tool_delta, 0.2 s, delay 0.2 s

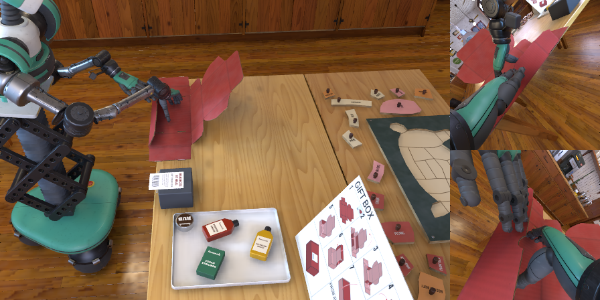R -238 1078 1464, 15 99 0, 8 -1 100, 96, tips 13 -12 123, 21 107 124, 3 110 124, -13 107 121, -28 103 103. L -401 1060 1503, 15 99 -7, -91 16 38, 30, tips 55 -104 74, 27 -143 97, 5 -154 101, -17 -147 95, -40 -123 84. Base. Camera 1892, 0 66 75, 100 1 0

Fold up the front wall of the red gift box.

R503499508500501500493t506505501i501498500m503496501r500500500l500502500 L498490506494499494499t500500500i500499500m499501502r499500500l500501501 B500500500
